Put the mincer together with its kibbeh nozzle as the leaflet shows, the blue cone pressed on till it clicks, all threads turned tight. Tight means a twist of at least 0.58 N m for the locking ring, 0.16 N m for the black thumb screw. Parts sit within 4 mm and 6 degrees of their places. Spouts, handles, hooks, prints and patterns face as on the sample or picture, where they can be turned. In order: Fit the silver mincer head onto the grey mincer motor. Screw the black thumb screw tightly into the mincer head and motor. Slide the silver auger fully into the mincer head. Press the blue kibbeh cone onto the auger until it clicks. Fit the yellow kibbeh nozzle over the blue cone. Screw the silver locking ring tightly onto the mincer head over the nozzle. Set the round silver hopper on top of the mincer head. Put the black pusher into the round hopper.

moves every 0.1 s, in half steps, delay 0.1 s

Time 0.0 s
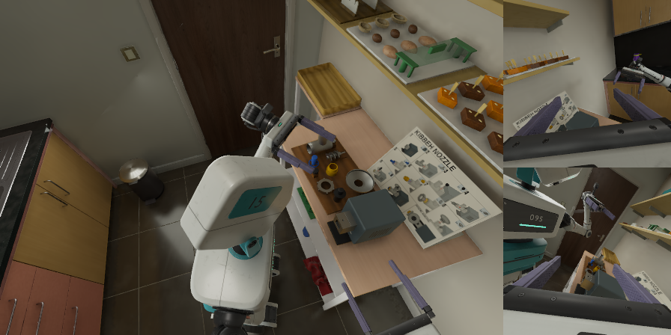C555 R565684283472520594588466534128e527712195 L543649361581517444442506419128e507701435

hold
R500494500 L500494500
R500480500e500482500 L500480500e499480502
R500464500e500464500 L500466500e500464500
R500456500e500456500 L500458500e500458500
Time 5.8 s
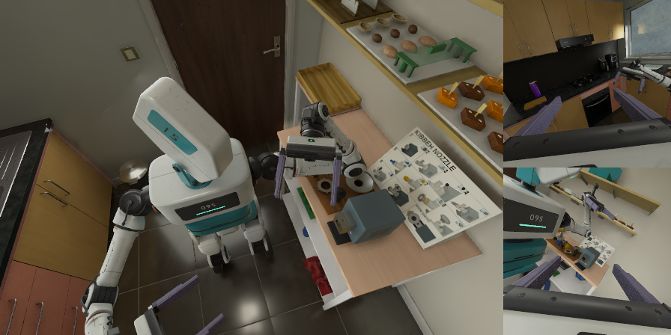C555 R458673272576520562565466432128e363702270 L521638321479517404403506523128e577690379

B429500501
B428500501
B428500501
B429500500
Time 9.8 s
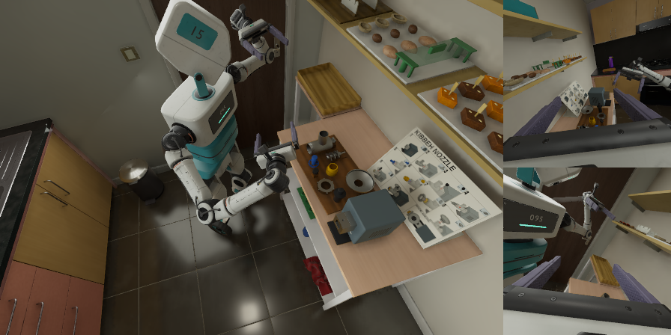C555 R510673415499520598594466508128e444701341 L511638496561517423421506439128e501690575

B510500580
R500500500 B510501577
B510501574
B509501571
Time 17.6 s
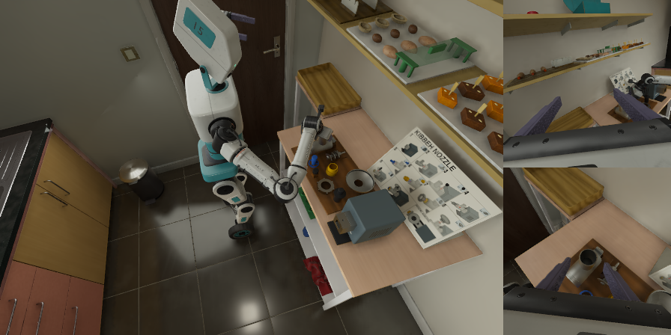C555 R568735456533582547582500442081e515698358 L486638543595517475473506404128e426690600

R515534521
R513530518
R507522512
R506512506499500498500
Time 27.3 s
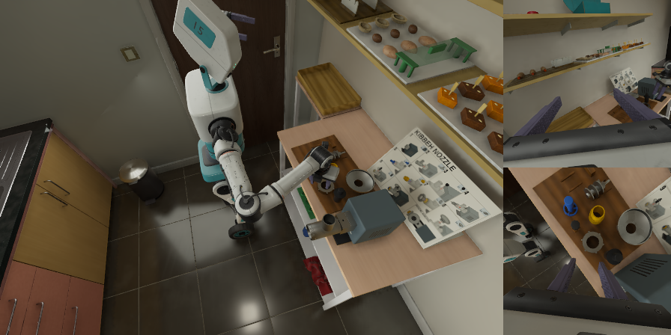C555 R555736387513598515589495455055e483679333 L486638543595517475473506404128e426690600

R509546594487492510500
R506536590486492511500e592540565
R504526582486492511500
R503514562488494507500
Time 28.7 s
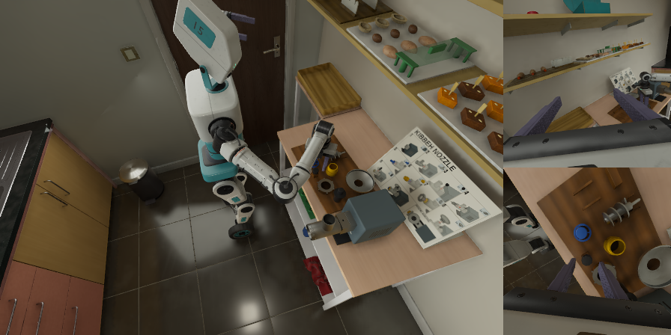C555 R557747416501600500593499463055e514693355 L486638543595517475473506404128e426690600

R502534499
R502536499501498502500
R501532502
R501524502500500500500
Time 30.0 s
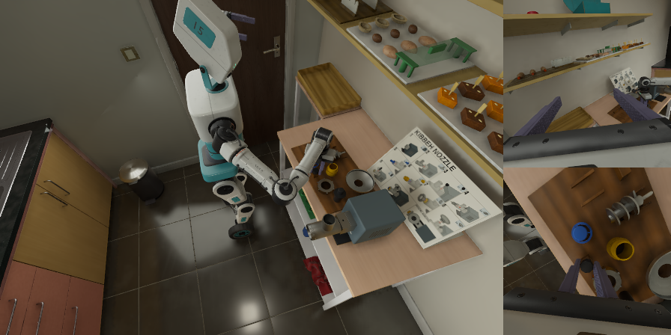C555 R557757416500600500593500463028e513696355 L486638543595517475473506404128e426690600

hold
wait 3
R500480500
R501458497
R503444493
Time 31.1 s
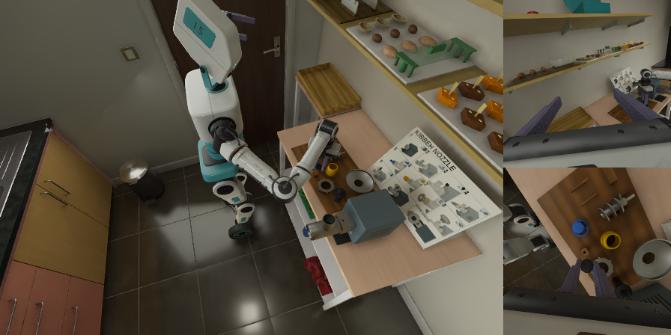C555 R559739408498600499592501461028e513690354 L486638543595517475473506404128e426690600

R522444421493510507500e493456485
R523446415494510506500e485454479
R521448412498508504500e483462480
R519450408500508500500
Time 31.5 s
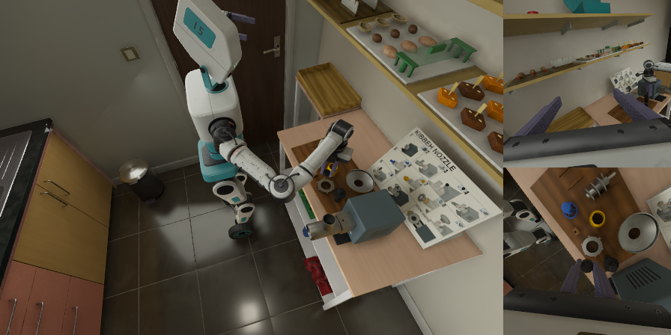C555 R564727390494600496589504454028e510680350 L486638543595517474473506404128e426690600

R516456408502508499500
R515460406502510496500
R514462404504512495500
R511466404503514493500
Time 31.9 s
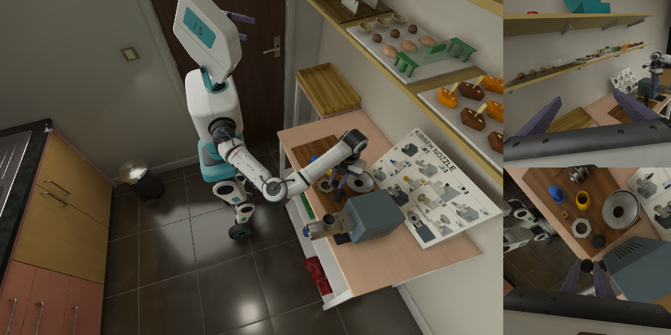C555 R567719372495600499586504449028e506678346 L486638543595517475473506404128e426690600

R513468403501516494500
R513468403500518496500
R512476405499518494500
R509508424497514495500
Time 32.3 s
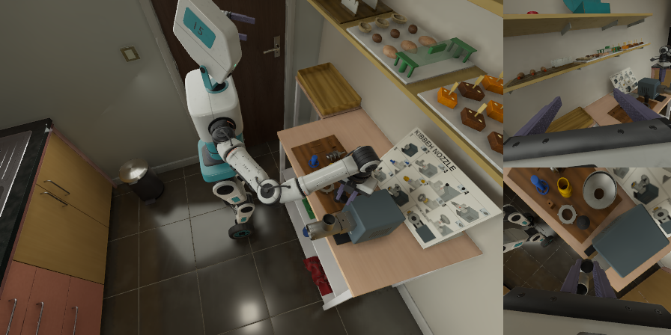C555 R570711348499600501578501437028e502675343 L486638543595517474473506404128e426690600

R508538448498510497500
R505546474
R502538492
R501522502
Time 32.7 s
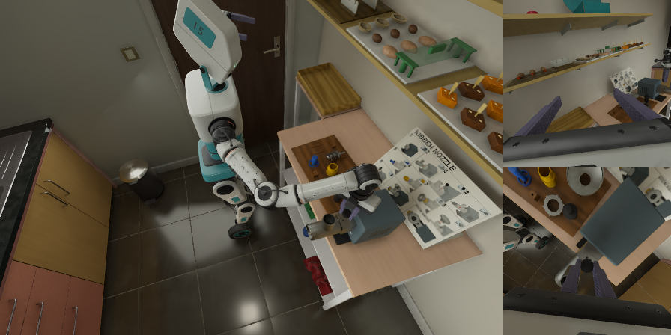C555 R571719341501600501575500434028e500676342 L486638543595517474473506404128e426690600

R501508502
R500502500
hold
hold
hold
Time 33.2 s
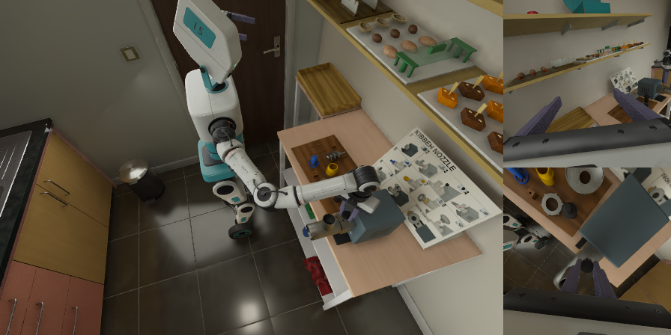C555 R571721341501600501575500434028e499677341 L486638543595517475473506404128e426690600

hold
R500510500
R499518498
R497518499502500499500
R498512501
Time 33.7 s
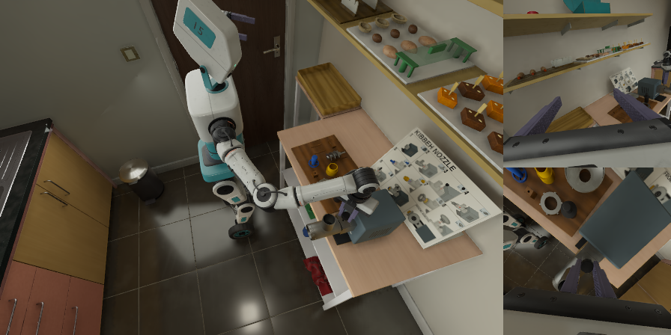C555 R571723341501600501575500434028e498678341 L486638543595517475473506404128e426690600

R500510500
R500510500
R500506500
R500502500
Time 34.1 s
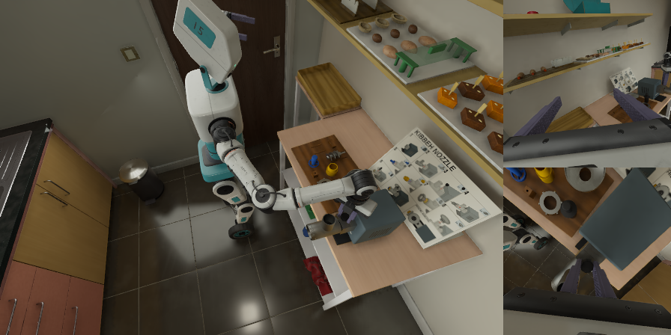C555 R570726341501600501575500434028e497678340 L486638543595517475473506404128e426690600

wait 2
R500506500
R500514500
R500516500
R500514500500508500507
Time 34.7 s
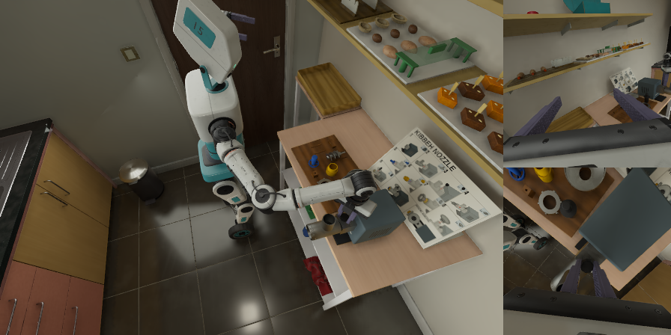C555 R571727341501600501575500434028e497679340 L486638543595517475473506404128e426690600

R500512500500546500500
R500512500501586502500e498498497
R500512500501604502500e496498498
R500512500500608500500e496500498
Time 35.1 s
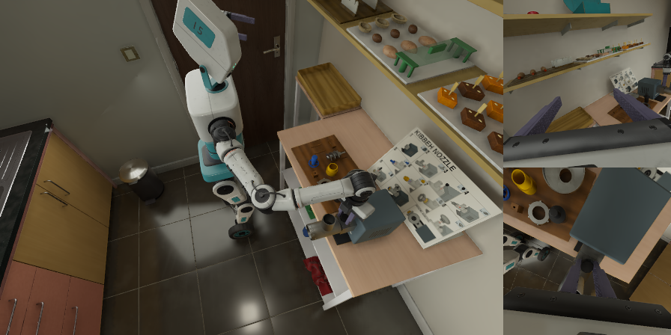C555 R571728341502600501549500413028e497678340 L486638543595517474473506404128e426690600

R500512500501608502500e497502499
R500512500501600502500
R500512500501564502500
hold
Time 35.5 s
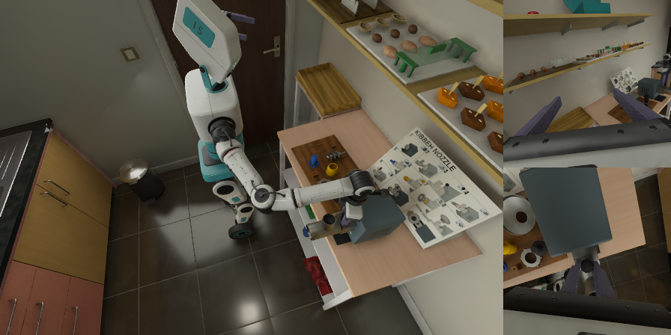C555 R571728341502600499468500405028e497678340 L486638543595517475473506404128e427690600

hold
hold
R500512500501540502500
R500512500501580502500
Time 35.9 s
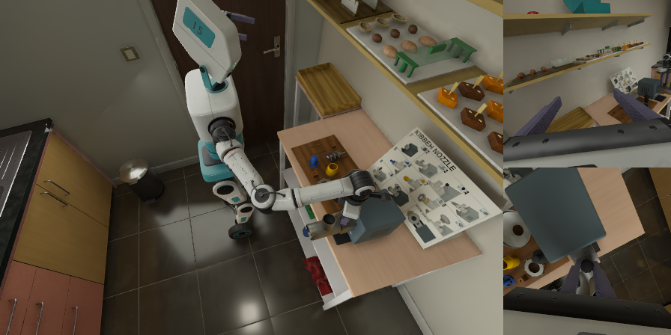C555 R571728341502600499460500408028e497678340 L486638543595517475473506404128e427690600

R500512500501592502500
R500512500503594501500
R500512500502594499500
R500512500500594500500
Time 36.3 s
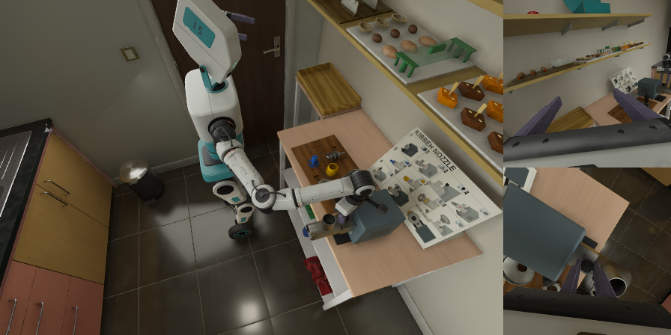C555 R571728341501600499411501455028e497679340 L486638543595517475473506404128e427690600

R500512500501594502500
R500512500501594502500
R500512500501594502500
R500512500503596501500
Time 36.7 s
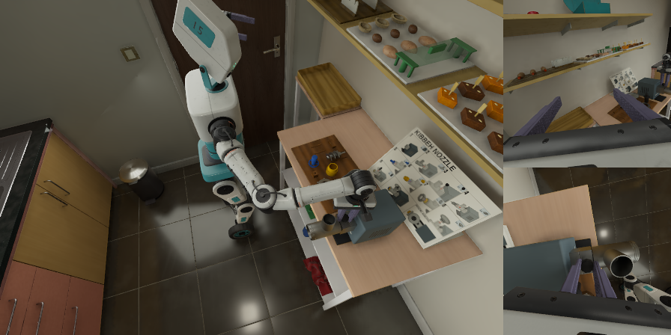C555 R571728341501600498401501515028e498679340 L486638543595517475473506404128e426690600

R500512500501596502500
R500512500501594502500e499496498
R500512500501594502500
R500512500501588502500
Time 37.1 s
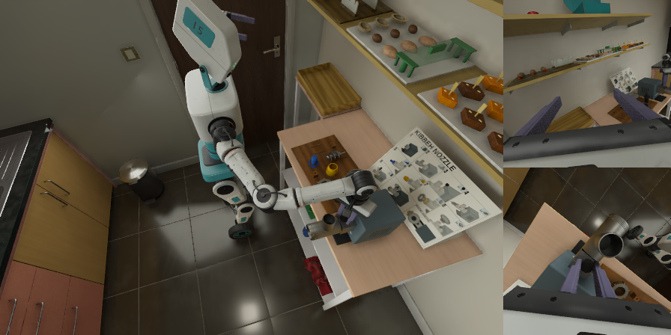C555 R571728341500600499435501576028e498679340 L486638543595517475473506404128e427690600

R498512501501554502500
R498512501501520502500
hold
hold
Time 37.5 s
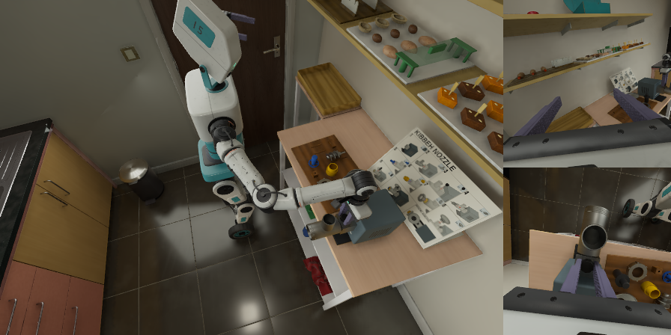C555 R571728341500600499472501596028e498679340 L486638543595517475473506404128e427690600

R500512500501494502511
R500512500501484502500
R500512500501448502500
R500510500501412502500
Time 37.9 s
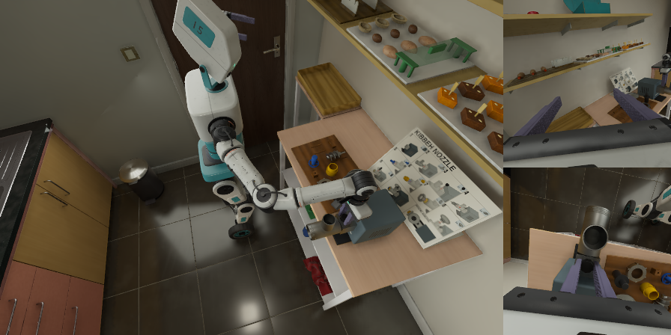C555 R571729341499600499462500592039e498679340 L486638543595517475473506404128e427690600

R500500500500396500500
R500498500499392498500
R500500500500392500500
R500500500500392500500
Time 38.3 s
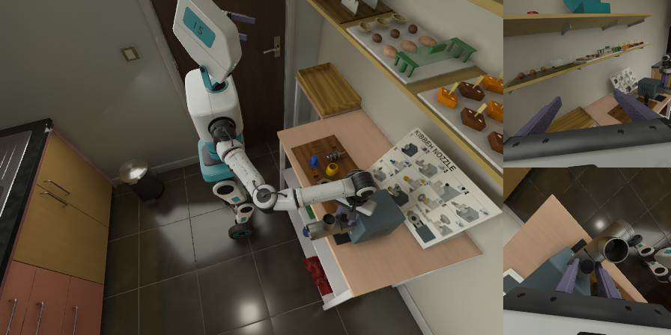C555 R571729341500600499412500548039e498679340 L486638543595517475473506404128e427690600

R501500502500392500500
R500500500499392498500
R500500500499392498500
R500500500500392500500
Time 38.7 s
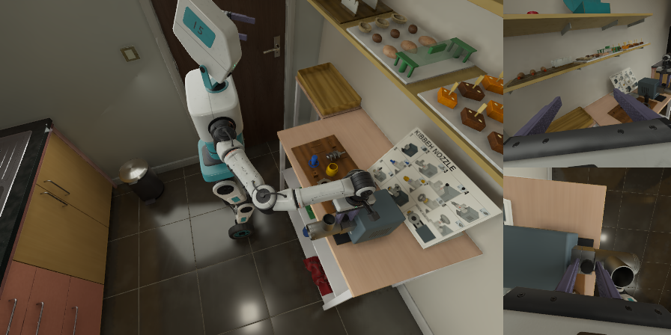C555 R571730341501600499409501459039e497679340 L486638543595517475473506404128e427690600

R500500500500392500500
R500500500500392500500
R500500500500392500500
R500500500500392500500e499492498 Le500498500
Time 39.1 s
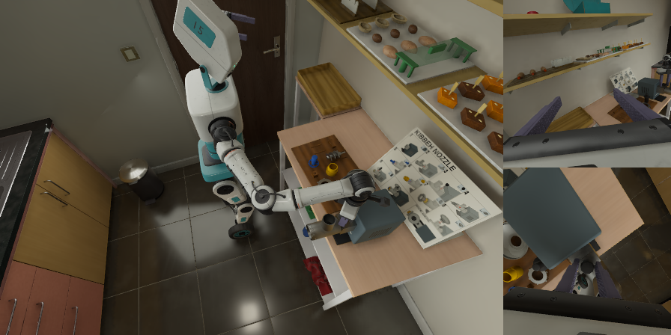C555 R571729341501600500468500405039e497679340 L486638543595517475473506404128e427690600

R500500500499392498500
R500500500499392498500
R500500500500392500500
R502500499500392500500
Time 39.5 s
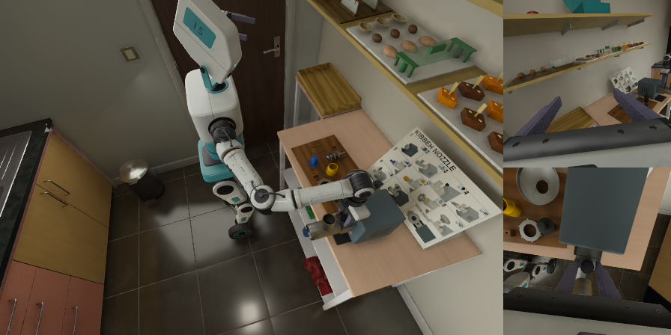C555 R571729341502600500538500408039e496678339 L486638543595517474473506404128e427690600

R500500500500392500500
R498500501498392501500
R500500500498392501500
R502502499500392500500
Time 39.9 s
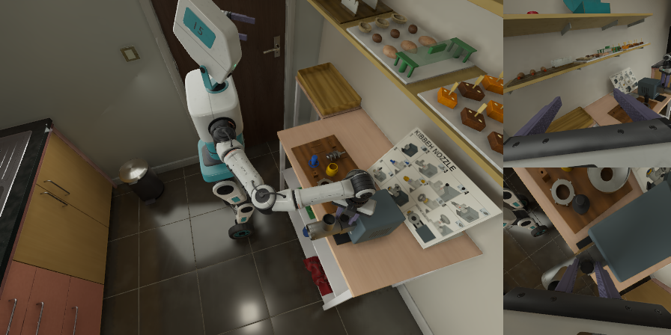C555 R571729341501600501597500475039e497679340 L486638543595517475473506404128e427690600

R500502500500392500500
R500500500500392500500
R500500500500392500500
R500500500500392500500
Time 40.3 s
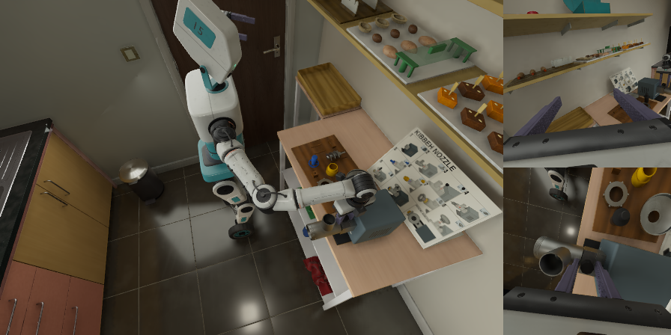C555 R571730341500600501589500545039e498679340 L486638543595517475473506404128e427690600

R500500500500392500500
R500500500500398500486
R500500500499432498500
R500500500499476498500
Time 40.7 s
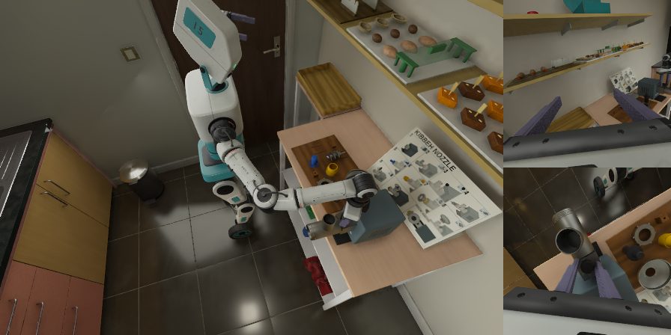C555 R571730341499600501530499595039e498679341 L486638543595517475473506404128e427690600

R500500500500534500500e499494498
R500500500501580502500 Le496502500
R500500500500600500500
R500500500500602500496
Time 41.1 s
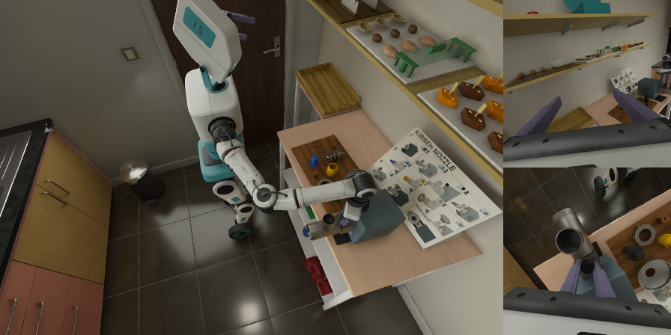C555 R571730341499600501555500583028e498679340 L486638543595517475473506404128e426690600

R500500500500602500500
R500500500500602500500e498496497
R500500500500602500500
R501500502500602500500
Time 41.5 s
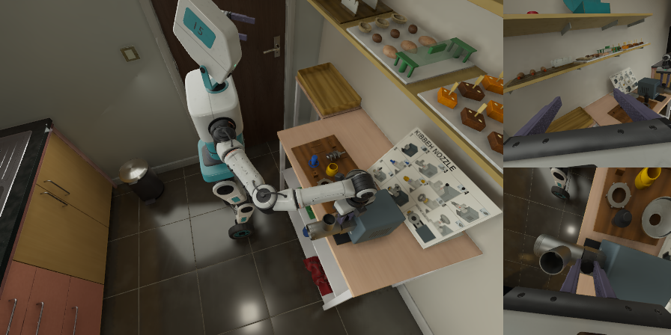C555 R571730341500600501595500530028e497679340 L486638543595517474473506404128e426690600

R501500502502602499500
R501500502502602499500
R501500502502604499500
R501500502500604500500
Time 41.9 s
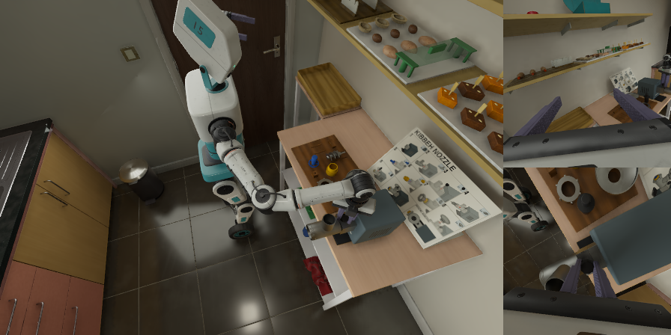C555 R571730341501600501589500455028e497679340 L486638543595517475473506404128e426690600

R501500502500602500500
R501500502502602499500
R501500502502602499500e498496497
R501500502500602500500
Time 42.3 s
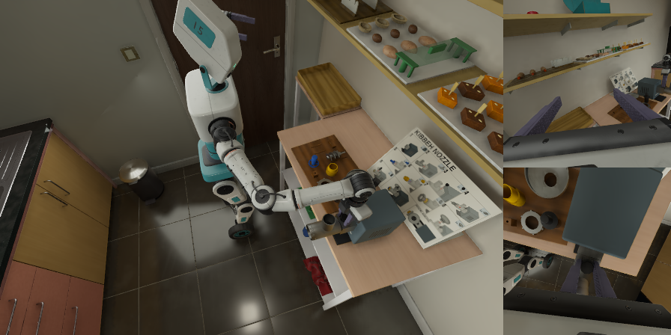C555 R571730341501600500522500403028e496679339 L486638543595517475473506404128e426690600

R501500502502602499500
R500500500502602499500
R500500500500602500500
R500500500500602500500
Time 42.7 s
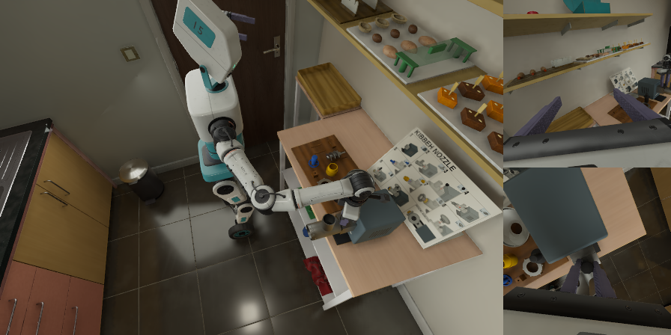C555 R571730341501600499457500410028e496679339 L486638543595517475473506404128e426690600

R500500500502604499500
R500500500502604499500
R500500500502602499500
R500500500502602499500e502496499
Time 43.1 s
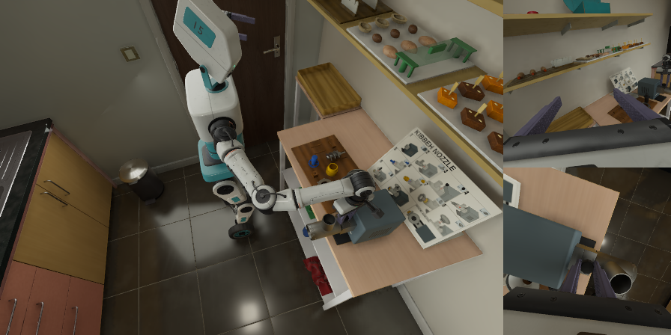C555 R571730341500600499403500476028e497680340 L486638543595517475473506404128e426690600

R500500500500602500500
R500500500500602500500
R500500500500602500500
R500500500500602500500
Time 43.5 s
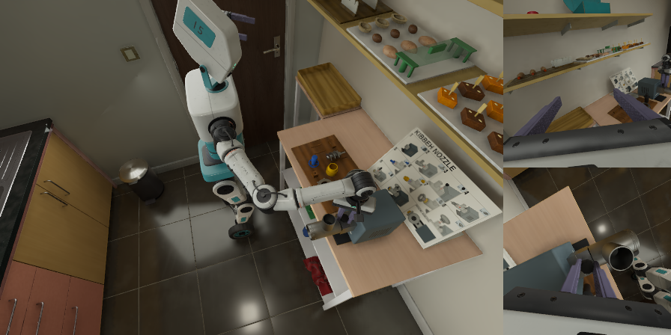C555 R571730341499600499414500551028e498679340 L486638543595517475473506404128e427690600

R500500500500602500500
R500500500500596500500
R500500500500560500500
R500500500500522500500
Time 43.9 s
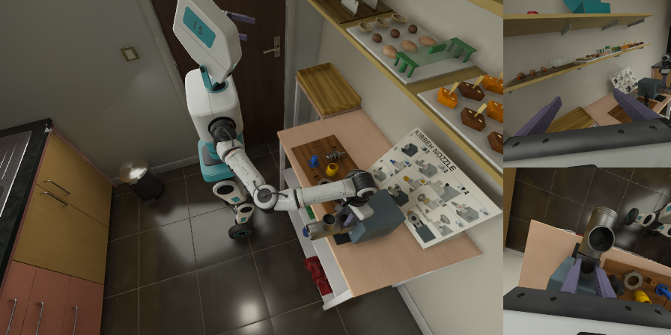C555 R571730341499600500463500593028e498680341 L486638543595517475473506404128e427690600

hold
hold
R500500500500494500511
R500500500500482500500
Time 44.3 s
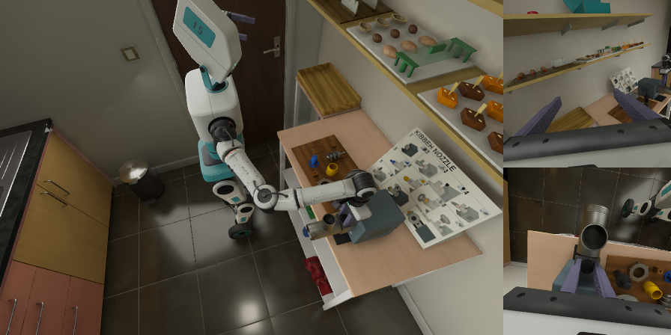C555 R571730341499600500472500596028e498680341 L486638543595517475473506404128e427690600

R500500500500448500500
R500500500500412500500
R500500500500396500500
R500500500500392500500
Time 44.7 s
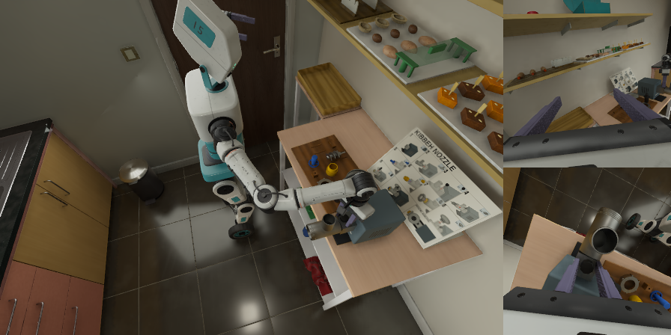C555 R571730341499600499431500572039e498680341 L486638543595517475473506404128e427690600

R500500500499392498500e493490497
R500500500499392498500
R500500500500392500500
R500500500500392500500
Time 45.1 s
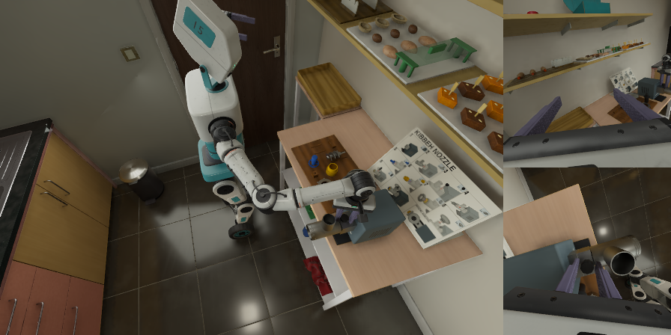C555 R571730341501600499400501509039e497679340 L486638543595517475473506404128e427690600

R500500500500392500500
R500500500500392500500
R500500500500392500500
R500500500500392500500
